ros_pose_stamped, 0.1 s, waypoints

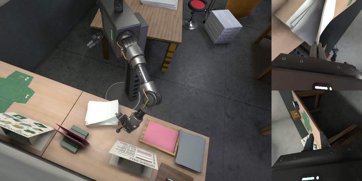R 259 -299 208, 87 0 -50, -50 0 -87, 22. L 261 493 159, 19 -82 -55, 29 -48 83, 4. Base. Camera 420 975 1386, -28 -44 -85, -91 41 8
right_pose: {position: {x: 0.2591, y: -0.2987, z: 0.2075}, orientation: {x: -0.612, y: 0.613, z: -0.352, w: 0.354}}
right_gripper: {position: 0.0219}
left_pose: {position: {x: 0.2608, y: 0.4927, z: 0.1589}, orientation: {x: 0.861, y: 0.176, z: 0.015, w: 0.476}}
left_gripper: {position: 0.0039}
base: {forward: 0.0000, left: 0.0000, turn_left: 0.000}

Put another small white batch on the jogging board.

right_pose: {position: {x: 0.2586, y: -0.2991, z: 0.2074}, orientation: {x: -0.609, y: 0.616, z: -0.354, w: 0.353}}
left_pose: {position: {x: 0.2837, y: 0.4689, z: 0.2361}, orientation: {x: 0.872, y: 0.219, z: -0.032, w: 0.436}}
left_gripper: {position: 0.0002}
base: {forward: 0.0002, left: 0.0000, turn_left: 0.000}
